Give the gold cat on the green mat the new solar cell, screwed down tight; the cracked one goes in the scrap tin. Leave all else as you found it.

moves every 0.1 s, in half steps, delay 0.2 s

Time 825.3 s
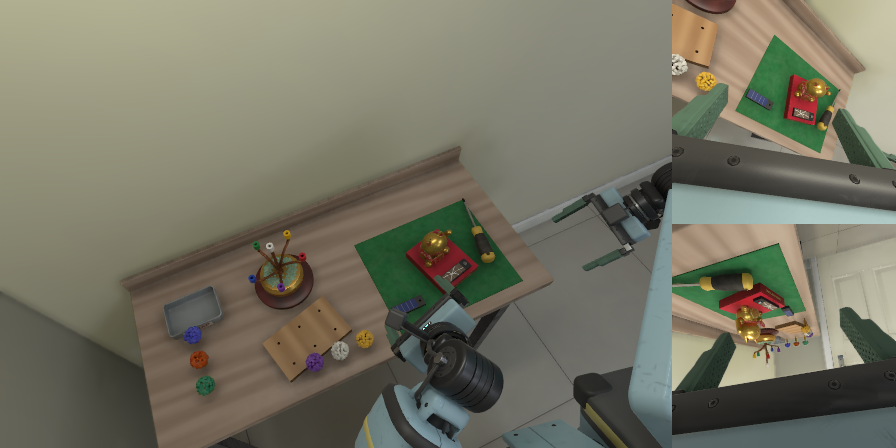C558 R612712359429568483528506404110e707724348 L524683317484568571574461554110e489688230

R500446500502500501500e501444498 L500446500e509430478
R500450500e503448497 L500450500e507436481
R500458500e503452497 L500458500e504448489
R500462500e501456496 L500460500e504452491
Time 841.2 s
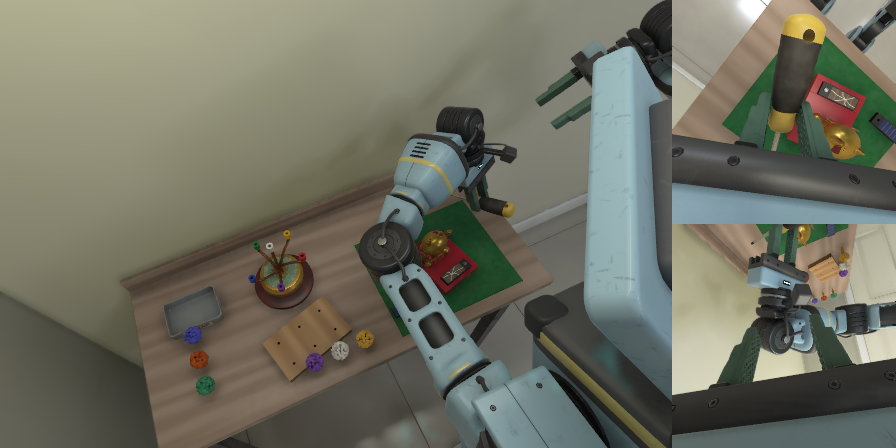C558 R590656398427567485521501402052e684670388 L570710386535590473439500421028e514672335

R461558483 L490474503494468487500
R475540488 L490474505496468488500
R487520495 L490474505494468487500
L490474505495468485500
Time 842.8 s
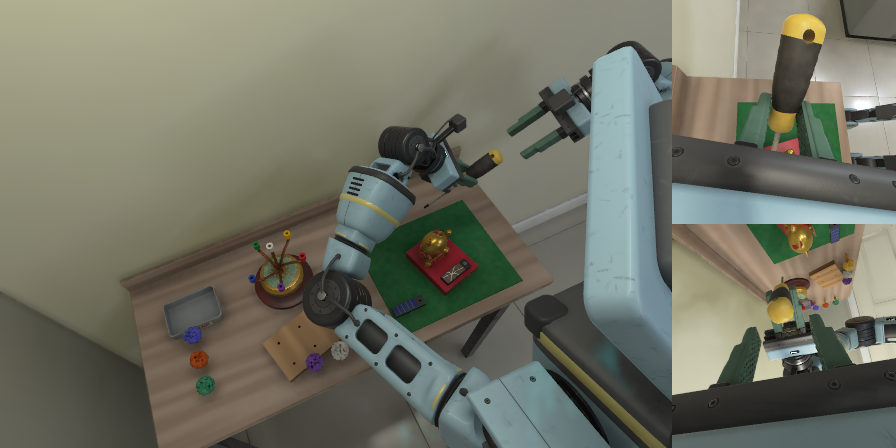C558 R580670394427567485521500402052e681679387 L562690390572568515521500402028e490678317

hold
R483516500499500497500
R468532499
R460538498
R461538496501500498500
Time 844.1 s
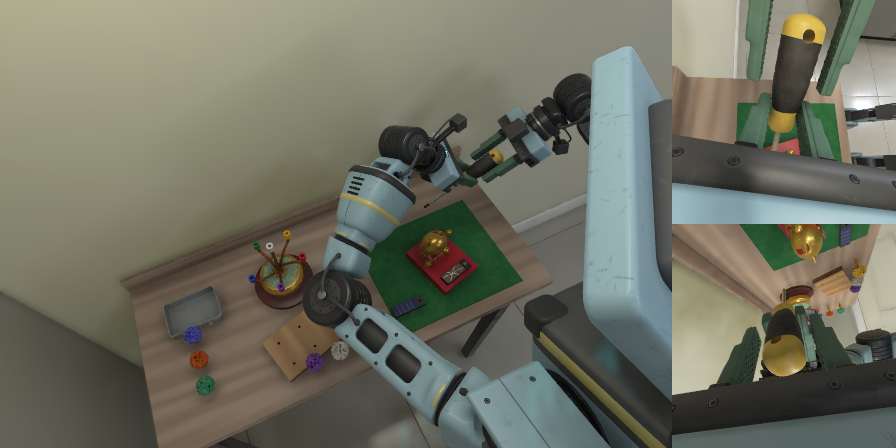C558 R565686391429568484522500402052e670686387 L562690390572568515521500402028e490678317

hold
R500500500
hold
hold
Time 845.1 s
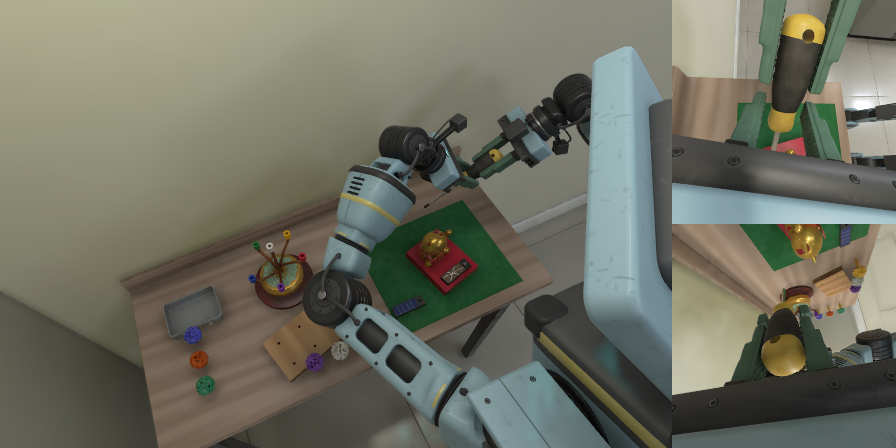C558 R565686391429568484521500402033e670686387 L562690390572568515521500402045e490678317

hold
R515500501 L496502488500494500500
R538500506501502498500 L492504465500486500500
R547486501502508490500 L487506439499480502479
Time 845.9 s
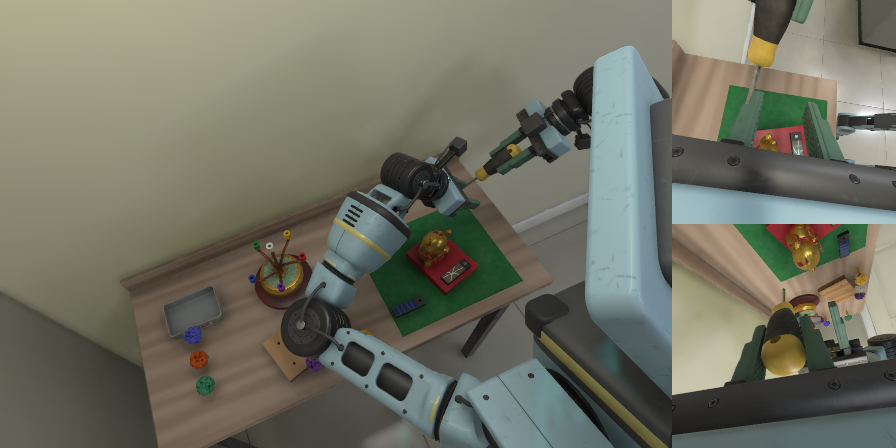C558 R573680390435576491513500401033e675681388 L559691375567569528538500407037e481680305

R488452465500524472500 L490576443500480500500
R486470465498524471500 L492590460498486499500e487524439
R486490465497524473500 L493598474497490501500
R486512463495524473500e453446493 L496600483499492502500
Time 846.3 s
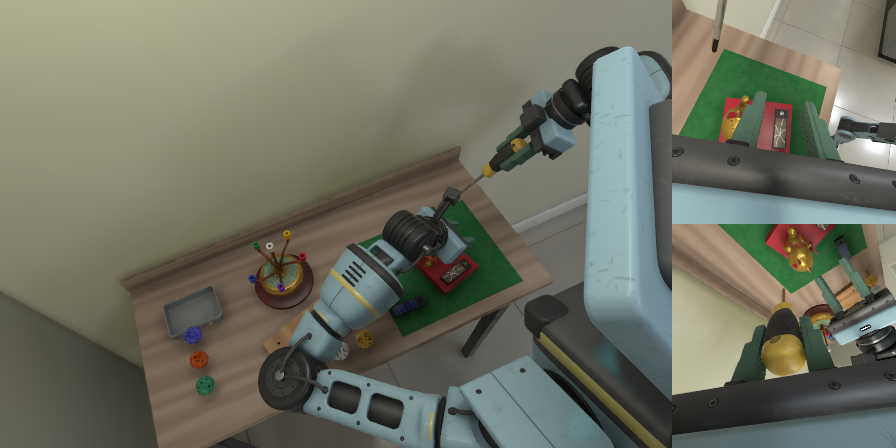C558 R571668382452588503494500400033e663664391 L556705361561569540554501416037e472684285

R486530463495524473500e463438490 L497600486500494500500
R486550463493524474500e461458490 L497586490500496500500
R485568460491524473500e457486490 L497566492
R485580460490524475500e455494489 L498540495499498502500
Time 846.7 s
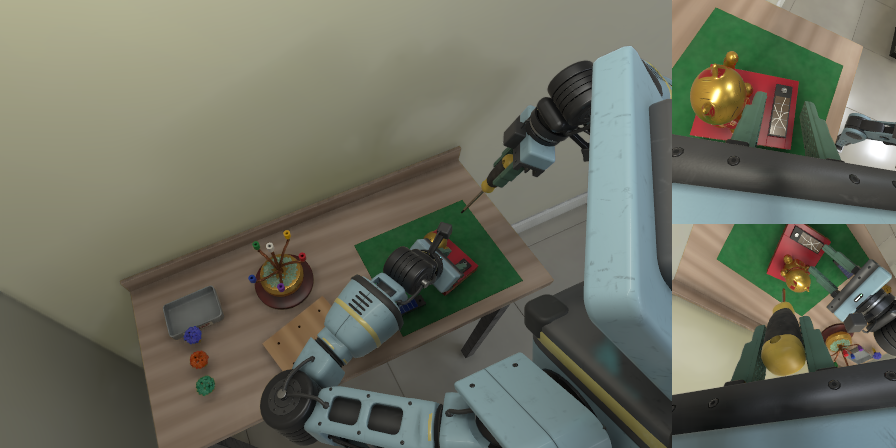C558 R568672374473596507475500403033e652652389 L555727357558569543559500419037e472691276

R486584463490524475500e453504489 L499516497
R491578467491520479500e457520490
R492560476492514486500e471524493
R494538487495516492500
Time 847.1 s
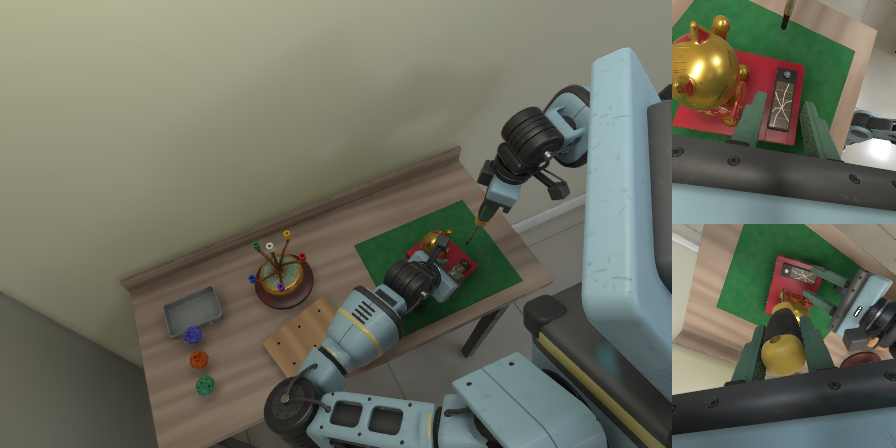C558 R565690366494600503458500409033e642650387 L554734356557570543560500420037e473695274

R498518495497526497500
R500502500500546500500 L500500500
R501498503500570500500
R499498502500586500500
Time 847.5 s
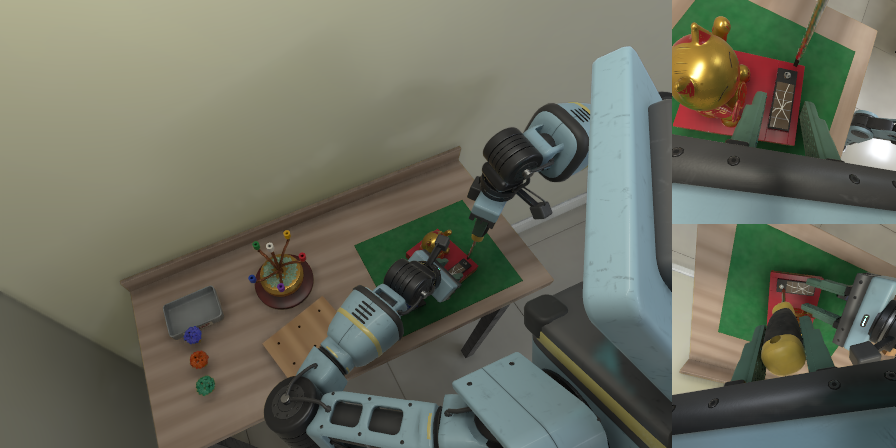C558 R564697363499600500442500418033e637654386 L554734356557570543560500420037e473694274

R500500500500592500500
R500500500500592500500
R500500500500588500500
R500498500500576500500
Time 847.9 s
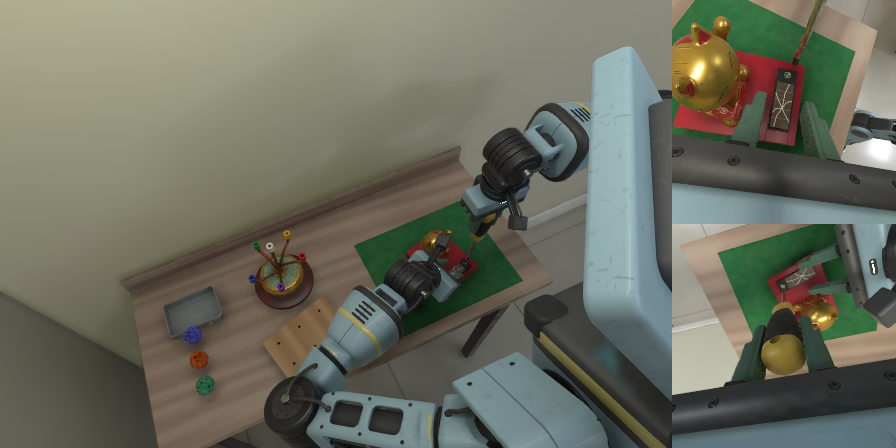C558 R564697363500600501405500470033e637653386 L554734356557570543560500420037e473694274

R500498500499554502500
R500500500499532502500
hold
hold
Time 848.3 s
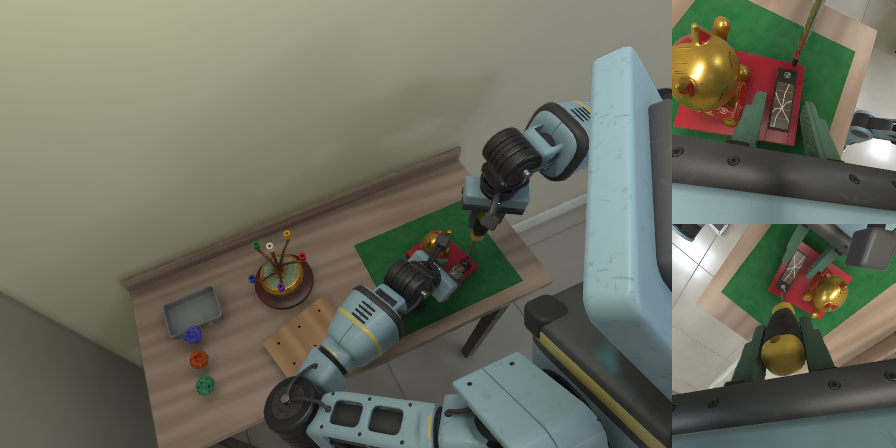C558 R564697363500600501402500519033e637652386 L554734356557570543560500420037e473694274

hold
R500502500 L502502501
R501506503 L503506503
R501508503501500498500 L505508504
R501510503 L507508503
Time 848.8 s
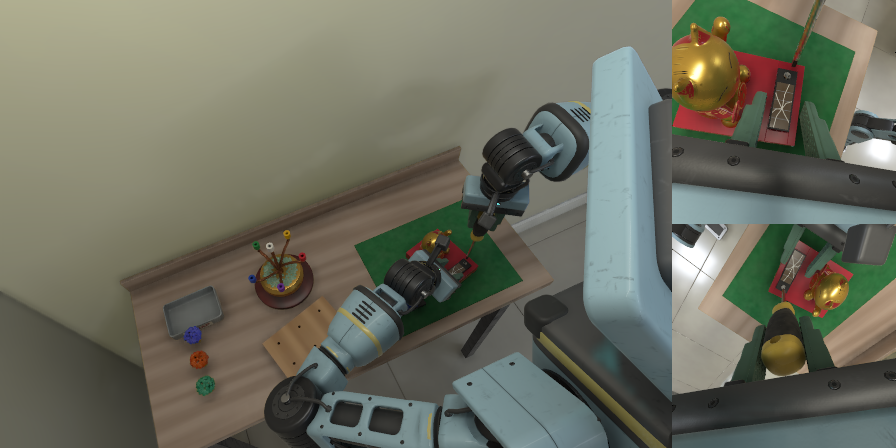C558 R564698364500600501402500521033e637652386 L555734356557570543560500420037e473694274

R501510503 L507510503500498500500
R501510503 L506510502
R501510503 L504510501
R500510500 L503510503
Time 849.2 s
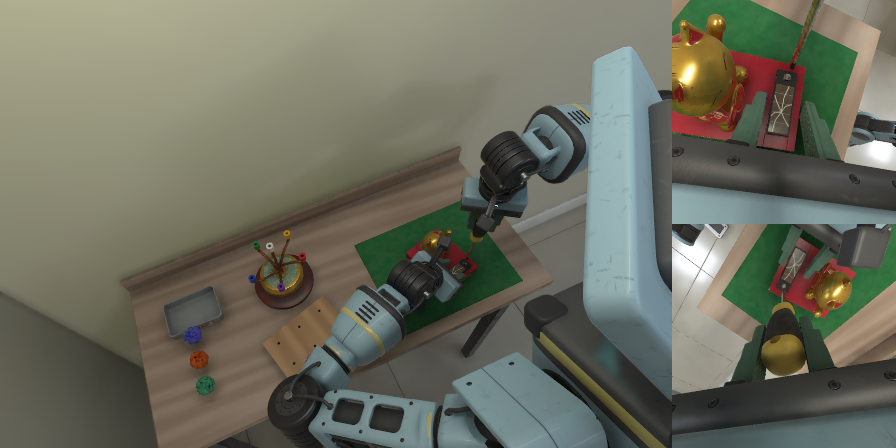C558 R564700364501600502402500522033e637653386 L556737357557570544561500421037e474696275

R500510500 L501512503
R500510500 L502512501
R500508500 L500510500
R500508500 L500510500
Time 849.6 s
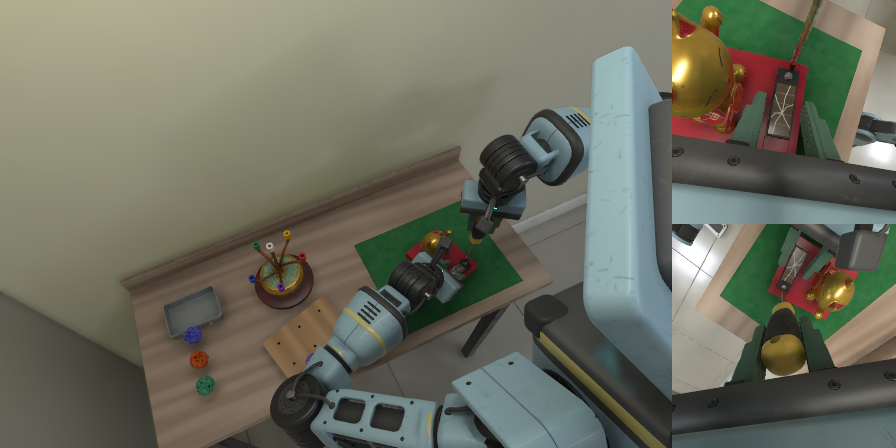C558 R564702364501600502402500521033e638654386 L556739357557570544561500421037e475697276

R500510500 L500508500
R500510500
R499510502
R500510500 L500500500
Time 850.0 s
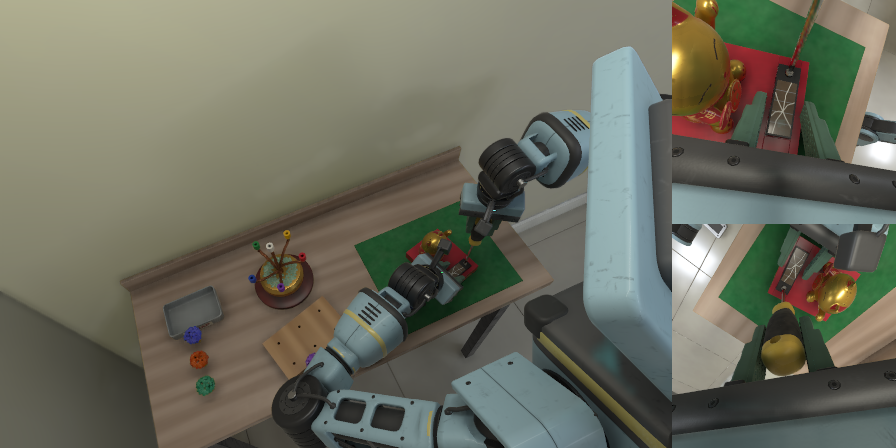C558 R564704364501600502402500521033e638655386 L557741358557570544561500421037e476698275

R500500500
hold
hold
hold
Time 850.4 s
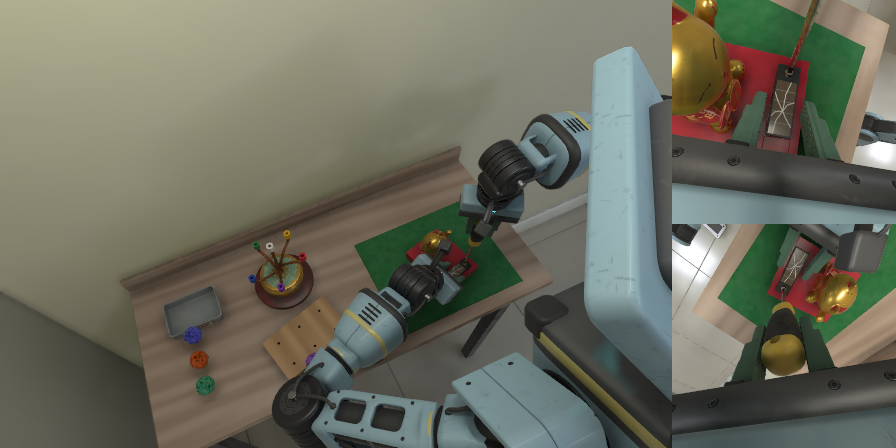C558 R564705364500600502402500521033e638656386 L557741357557570544561500421037e476698275

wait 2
R502502501 L500500500500500500485
R502506501
R501508503
R501510503501494498500 L500500500500500500494
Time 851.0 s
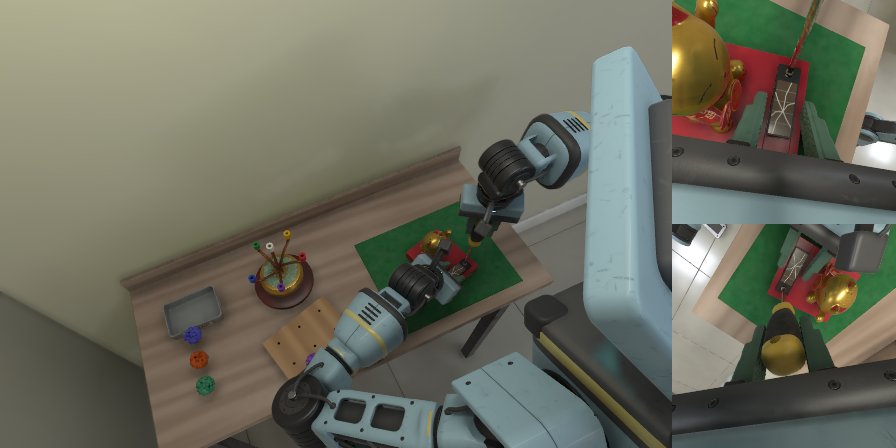C558 R564705364500600501402500521033e638656386 L557741357557570544561500421028e476698275

R502512501501464498500
R502512501501430498500
R502512501501406498500
R502512501501394498500
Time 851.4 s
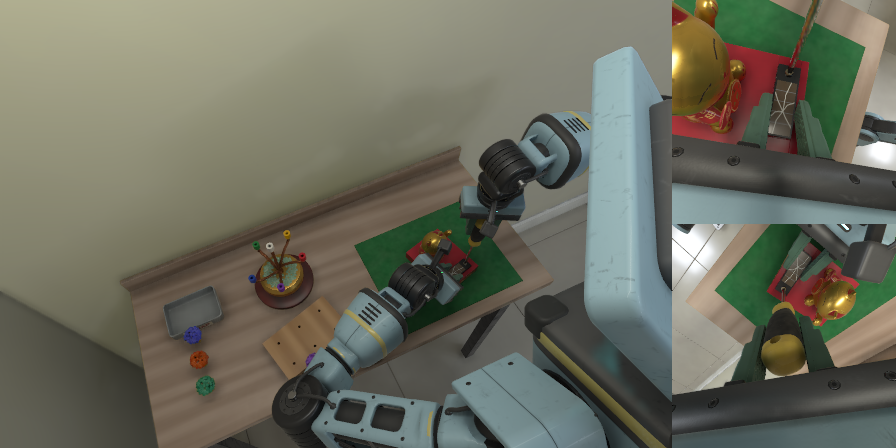C558 R564705364500600501400500503033e638656386 L557741357557570544561500421025e476698275

R502512501503390499500
R500510500503390499500
R500510500503390499500
R502510501503388499500
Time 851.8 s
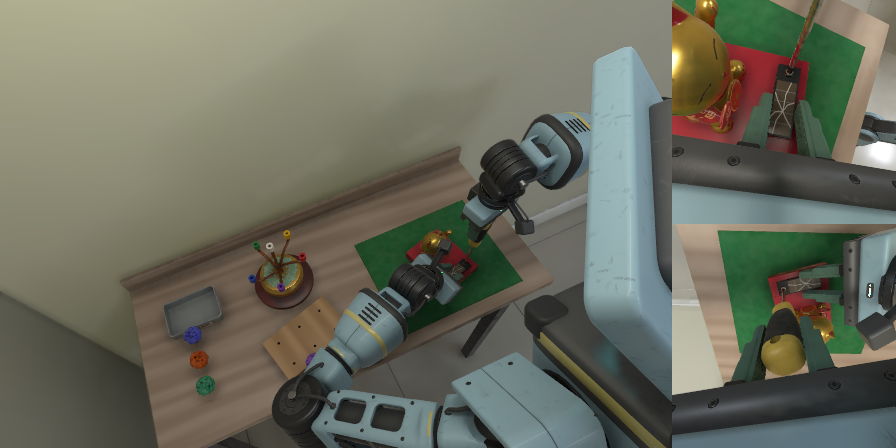C558 R564705364499600501427500431033e638657386 L557741357557570544561500421025e476698275

R502510501503388499500
R501510503503390499500
R501510503503390499500
R501510503503390499500
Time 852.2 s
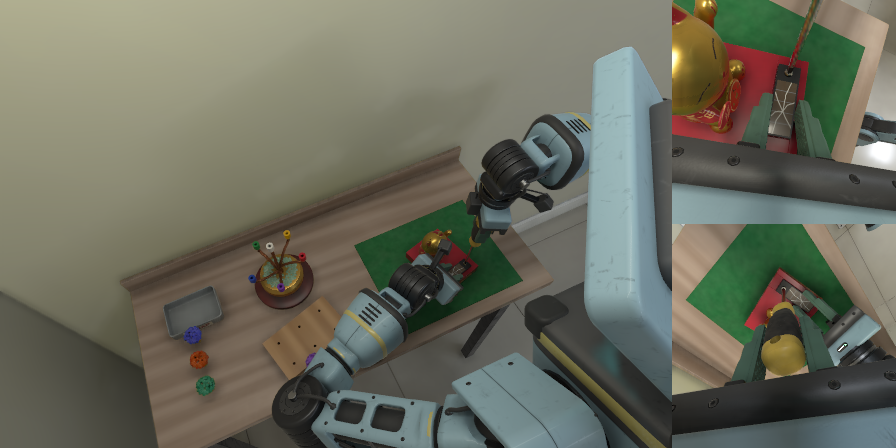C558 R564705364498600500502500400033e639658387 L557741357557570544561500421025e476698275

R501510503503390499500
R501510503503390499500
R501510503503390499500
R501510503503388499500e500500500
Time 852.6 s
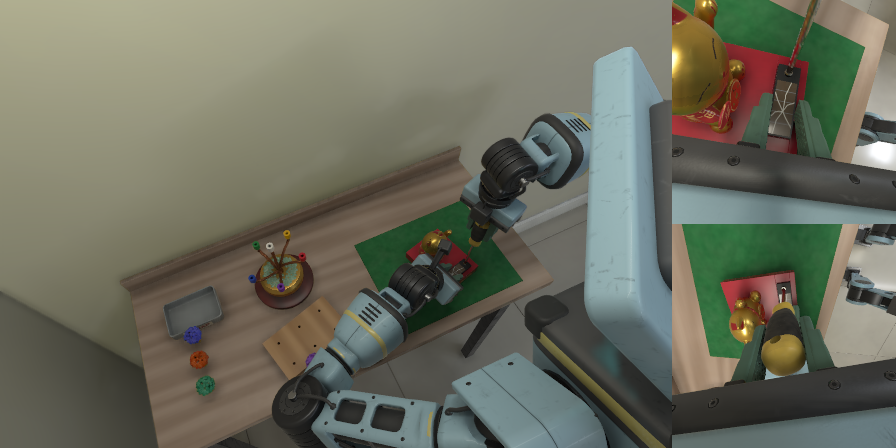C558 R564705364498600499575501434033e639659387 L557741357557570544561500421025e476698275

R501510503503388499500e500498500
R499510502503390499500
R499510502503390499500
R499510502502388501500
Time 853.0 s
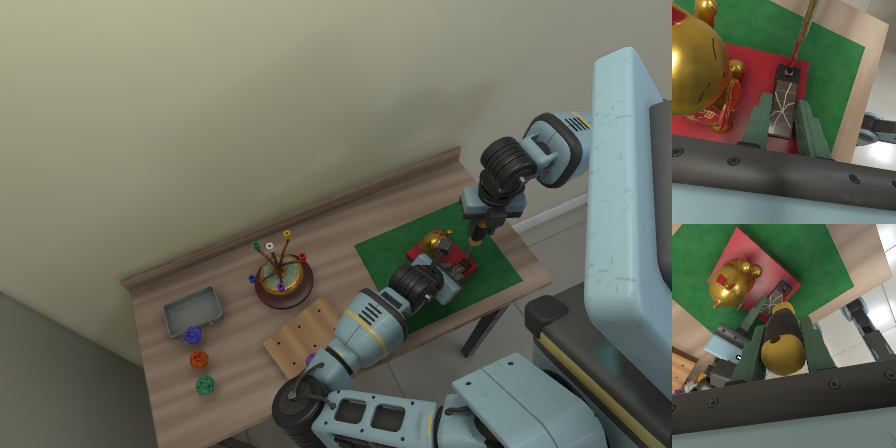C558 R565705364499600498599501511033e639659387 L557741357557570544561500421025e476698275

R501510503500388500500
R499510502500392500500
R500510500503400499500
R500510500503412499500
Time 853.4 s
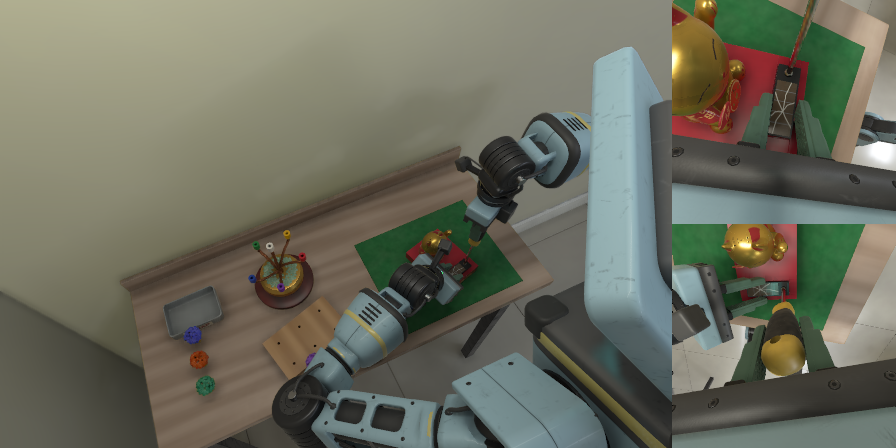C558 R565705364500600498559501581033e638659386 L557741357557570544561500421025e476698275

R500510500500446500500
hold
hold
hold
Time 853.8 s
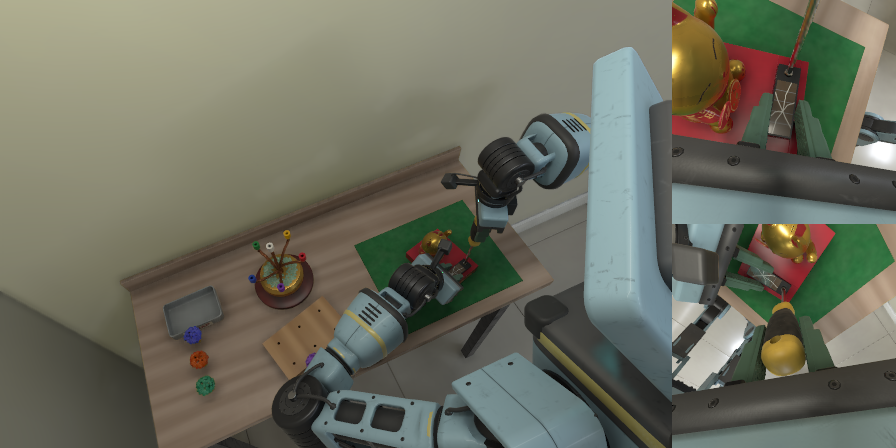C558 R565705364501600499512501599033e638659386 L557741357557570544561500421025e475698275

R501500498
R501492496501506498500
R501490496500536500500
R501492498498570499500
R498498499498594499500
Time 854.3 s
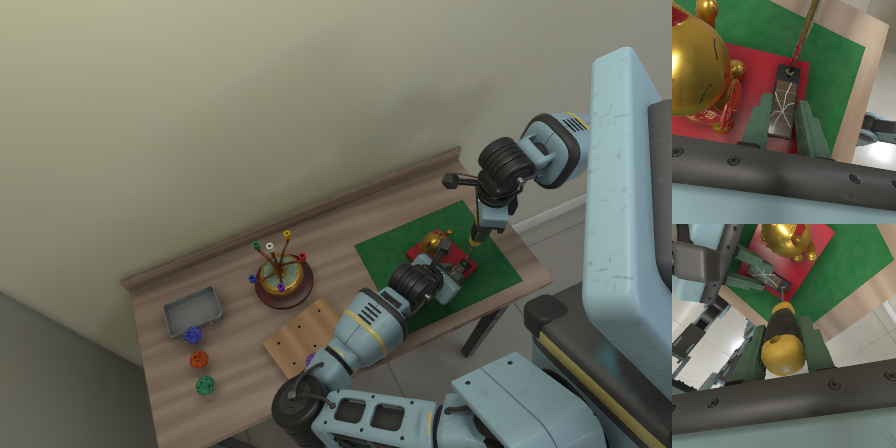C558 R565704364501600499517500599033e638659386 L557741358557570544561500421025e475698275

R498500499500604500500
R498500499499608502500e504492501
R498500499499608502500
R500500500498610499500
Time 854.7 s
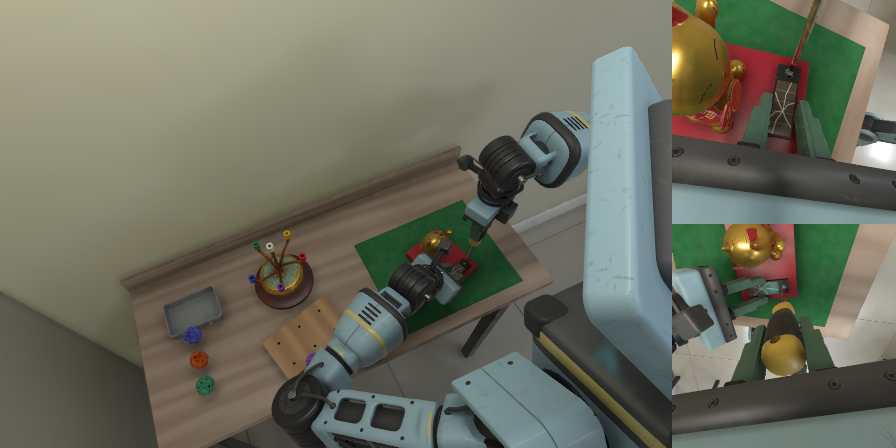C558 R564704364501600499578500563033e638658386 L557741358557570544561500421025e475698275

R498500499498610499500
R498500499500610500500
R498500499500608500500
R500498500500608500500
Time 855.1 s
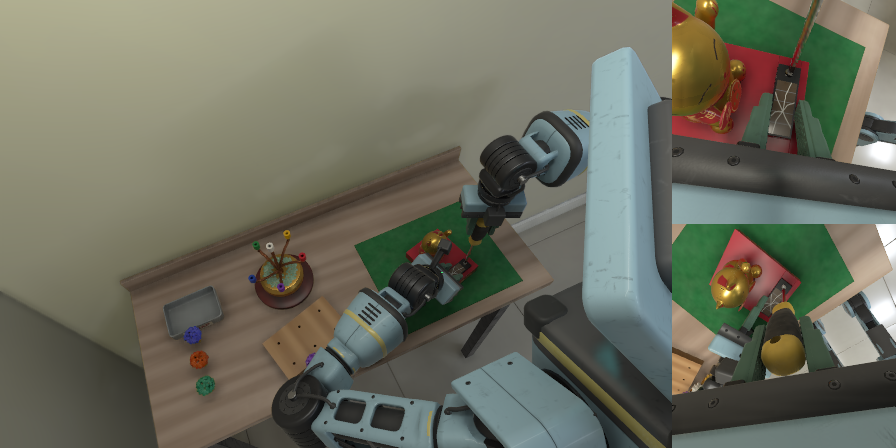C558 R564704364499600498599500485033e638657386 L557741358557570544561500421025e475699275

R499500502500610500500
R499500502499610502500
R499500502499610502500e498492499
R499500502500610500500
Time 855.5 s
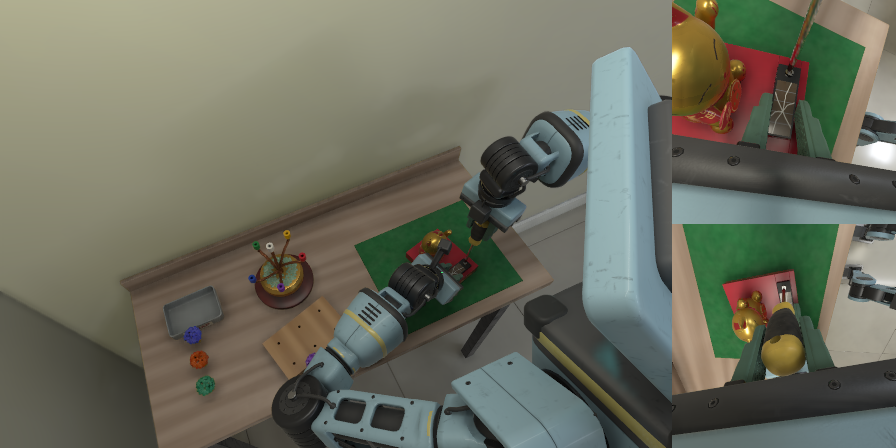C558 R564704364499600500556501417033e638656386 L557741357557570544561500421025e475699275

R500500500498608499500
R500498500498608499500
R501500503500610500500
R502500501500610500500
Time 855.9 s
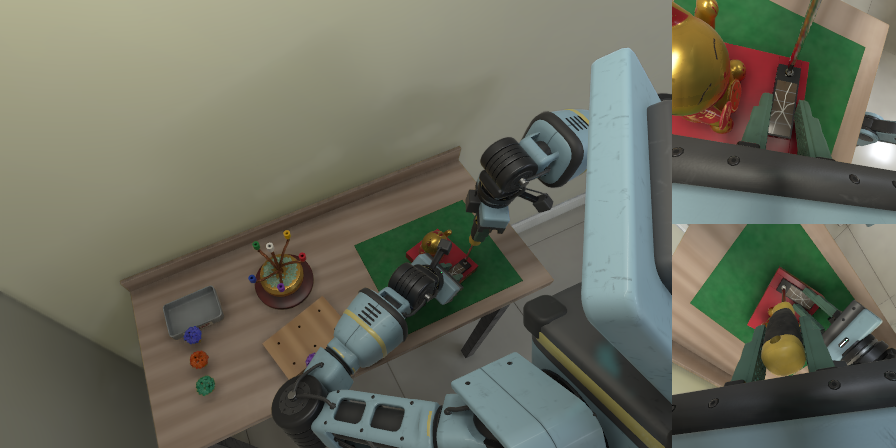C558 R564704364499600501477501403033e638655386 L557741357557570544561500421025e475699275

R502500501500610500500
R500500500500610500500e501486498
R500500500500608500500
R502498501500600500500
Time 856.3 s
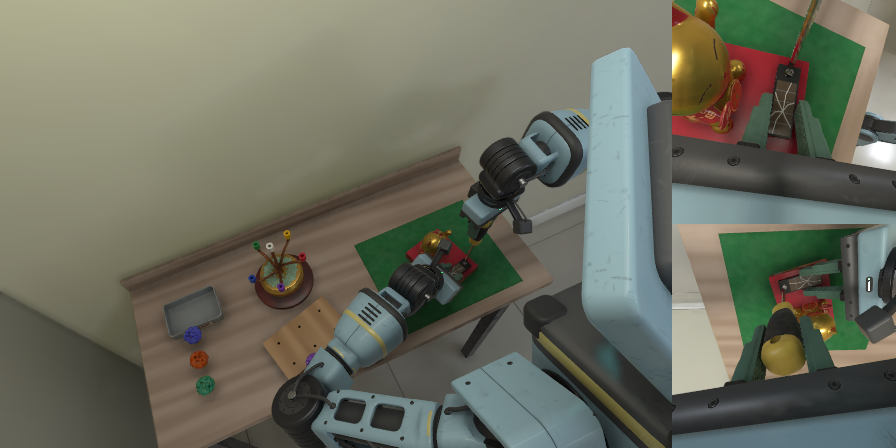C558 R564704364500600502412501452033e638654386 L557741357557570544561500421025e475699275

R502502501498586499500
R500508500499552502500
R500514500
R502510501500502500500
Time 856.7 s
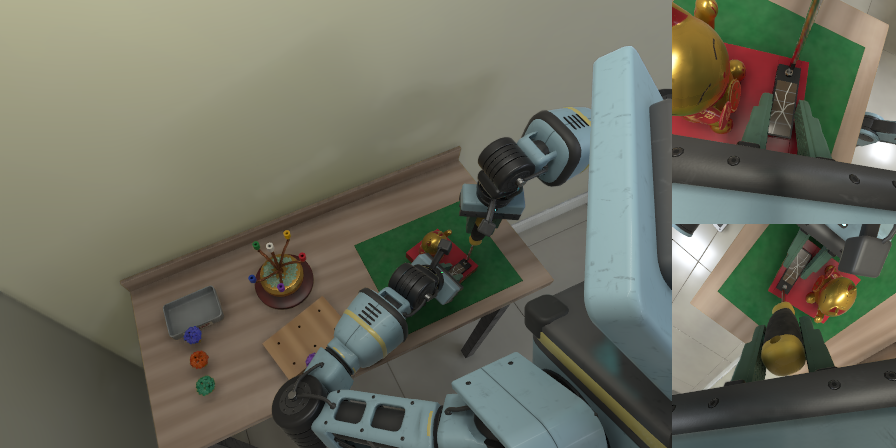C558 R564704365501600501402501519033e638652386 L557741357557570544561500421025e476698275

hold
hold
R500506500501462498500
R500506500501424498500
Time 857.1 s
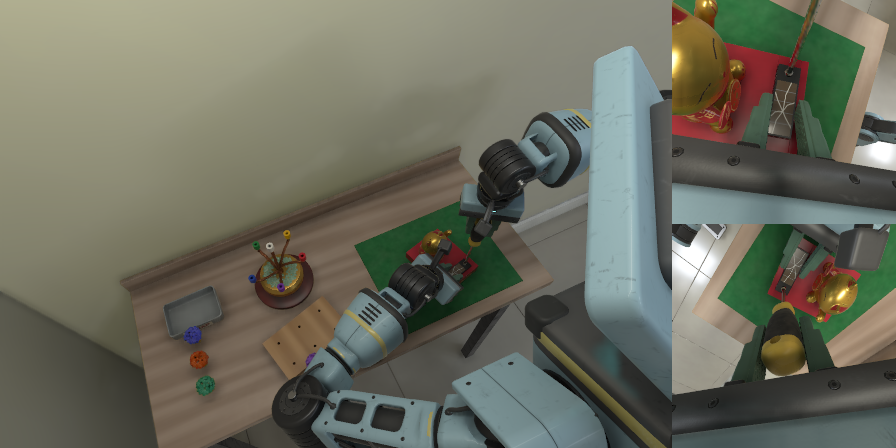C558 R564705364500600501402500522033e638653386 L557741357557570544561500421025e476698275

R500506500501404498500
R500506500503394499500
R500506500503390499500
R499506502503388499500
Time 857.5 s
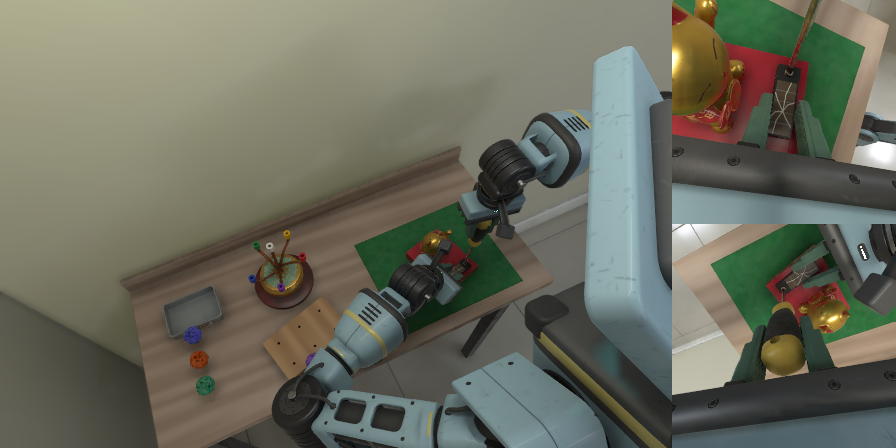C558 R564705364500600501406500467033e638654386 L557741357557570544561500421025e476698275

R499506502501388498500
R499506502502388501500
R500506500502388501500
R498506499502388501500
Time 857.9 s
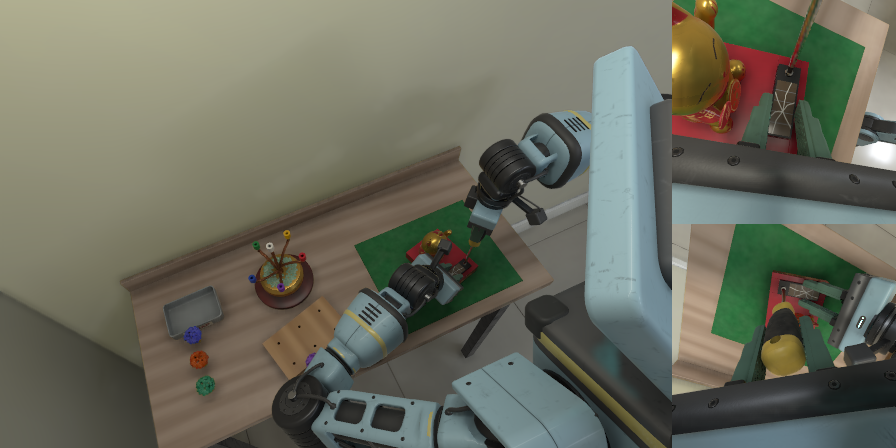C558 R564705364499600501461500408033e638655386 L557741357557570544561500421025e476698275

R498506499502388501500
R498506499502388501500e502500501
R498506499502388501500
R500506500501388503500
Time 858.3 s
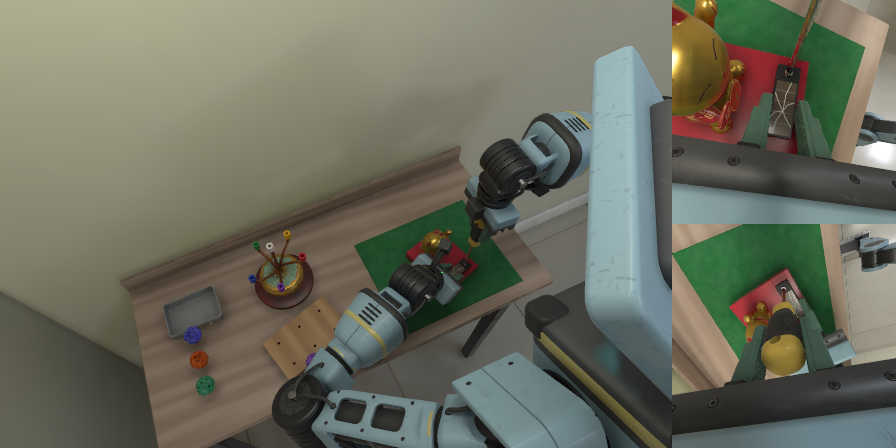C558 R564705364499600500542500409033e638657386 L557741357557570544561500421025e476698275

R501506498499390502500
R501506498500388500500
R499506497500388500500
R500506500500388500500
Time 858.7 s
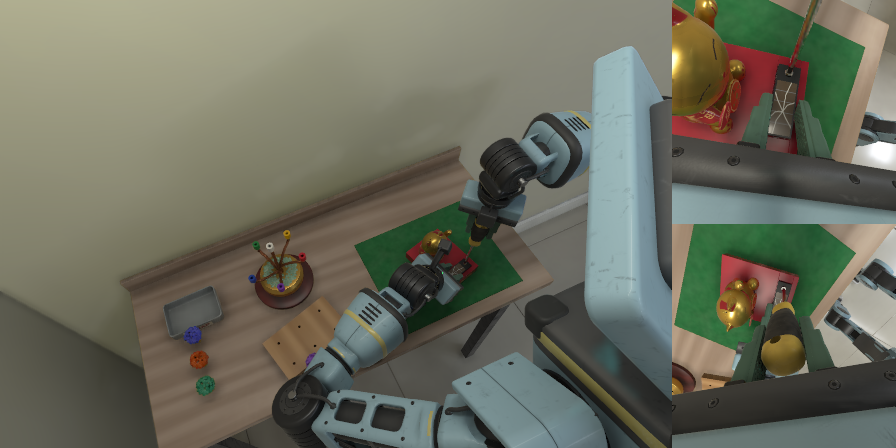C558 R564705364499600499595500469033e639657386 L557741357557570544561500421025e476698275

R500506500500388500500
R500506500498388499500
R500506500498388499500
R503506499500390500500
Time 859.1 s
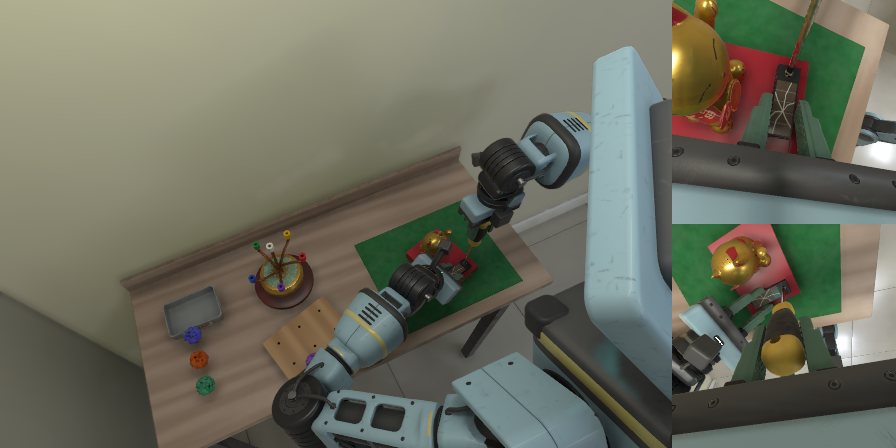C558 R564705364501600499587500550033e638658386 L557741357557570544561500421025e476698275

R503506499500398500500
R502506501498412499500
R500498500498446499500
R501492498498486499500
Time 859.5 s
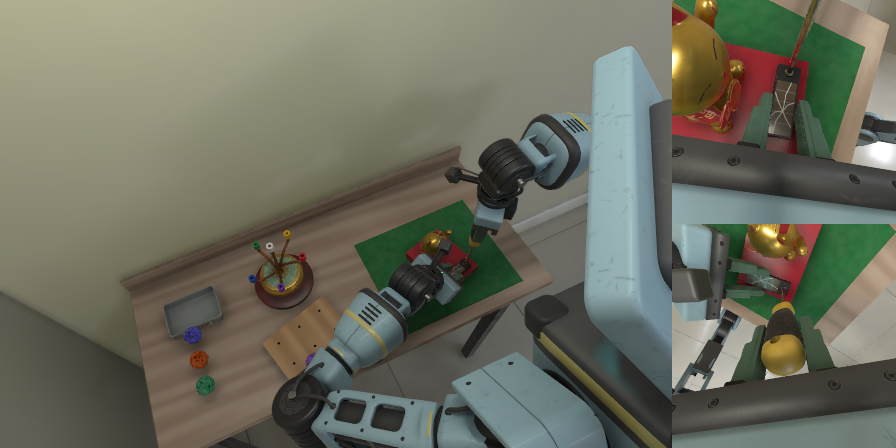C558 R565705364501600500527500596033e638658386 L557741357557570544561500421025e476698275

R501490498498532499500e500488500
R499496497498570499500
R498500499500594500500
R498500499500604500500
